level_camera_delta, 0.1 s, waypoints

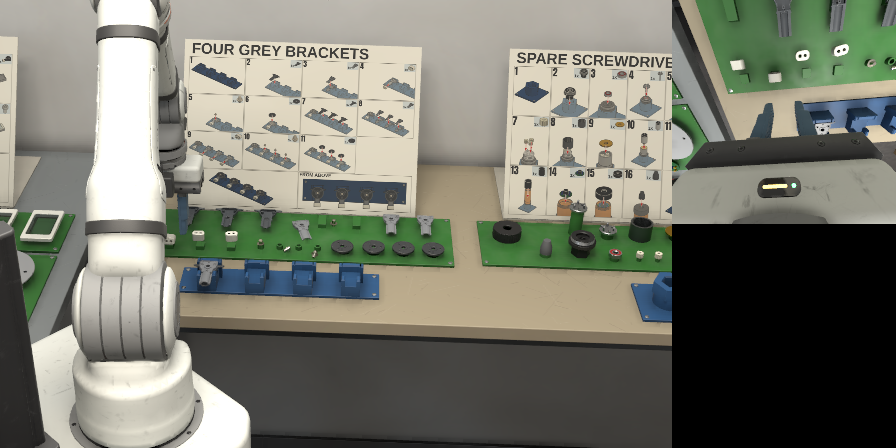R -248 959 1553, 1 100 0, 100 -1 -3, 30. Base. Camera 1024, 1 52 85, 100 -2 0

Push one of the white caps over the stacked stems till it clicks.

R451509545500499501500 B499500500
